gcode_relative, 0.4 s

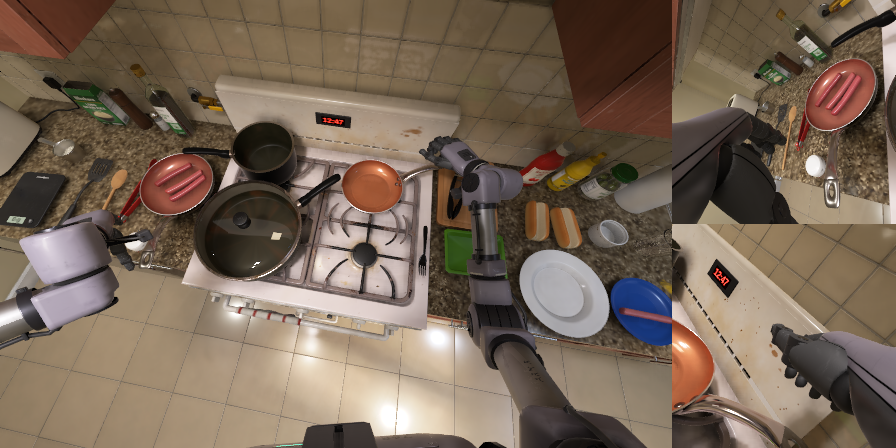R 648 -342 169, 36 10 -93, 88 30 38, 0, tips 64 95 79, 24 80 105, 5 84 111, -14 78 106, -33 68 91. L 401 465 295, -14 29 -95, -86 -51 -3, 96, tips 15 12 123, 26 -105 124, 5 -106 125, -16 -106 122, -40 -102 103. Base. Camera 216 -3 818, 36 -2 -93, -6 -100 0

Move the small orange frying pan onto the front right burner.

T1 G91 G1 X38.7 Y22.9 Z-34.4 A0.1 B0.2 C5.1 S0.0
